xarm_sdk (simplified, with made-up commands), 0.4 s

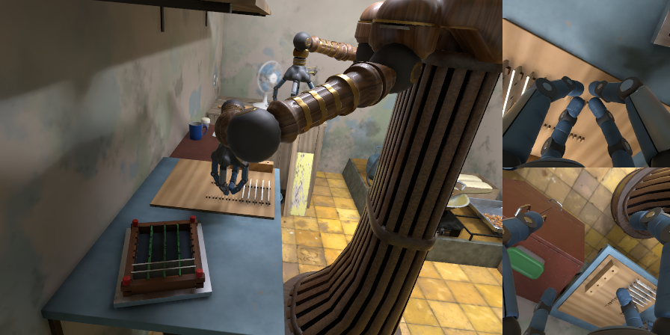R 372 -413 297, 0 0 -100, 0 100 0, 157, tips 0 -89 179, 89 0 179, 0 88 179, -88 0 179. L 518 182 99, 0 1 -100, 13 99 1, 16, tips 0 18 179, 18 0 179, 0 -18 179, -18 0 178. Base. Camera 262 1150 665, 17 -89 -43, -97 -22 8
right.set_servo_cartesian([372.3, -412.5, 297.4, 180.0, -0.2, 180.0])
right.set_gripper_position(685)
right.move_thumb(0.0, -88.9, 179.2)
right.move_index(88.7, 0.0, 178.7)
right.move_middle(0.0, 88.1, 178.8)
right.move_ring(-88.1, 0.0, 178.8)
left.set_servo_cartesian([517.7, 181.8, 99.0, 179.6, -0.3, 172.7])
left.set_gripper_position(71)
left.move_thumb(0.0, 18.3, 178.7)
left.move_index(18.0, -0.3, 178.7)
left.move_middle(0.3, -17.5, 179.0)
left.move_ring(-18.2, 0.1, 178.3)
base.move(0.0, 0.0, 0.0)

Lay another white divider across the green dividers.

right.set_servo_cartesian([372.2, -413.3, 297.1, 179.9, -0.1, 180.0])
right.move_thumb(0.0, -89.3, 179.6)
right.move_index(89.1, 0.0, 178.7)
right.move_middle(0.0, 88.4, 178.7)
right.move_ring(-88.4, 0.0, 178.7)
left.set_servo_cartesian([496.8, 71.6, 89.6, 179.9, 0.0, 149.2])
left.set_gripper_position(73)
left.move_thumb(0.0, 18.6, 178.7)
left.move_index(18.4, -0.3, 178.9)
left.move_middle(0.3, -17.9, 179.2)
left.move_ring(-18.6, 0.2, 178.5)
base.move(0.0, -0.1, 0.0)
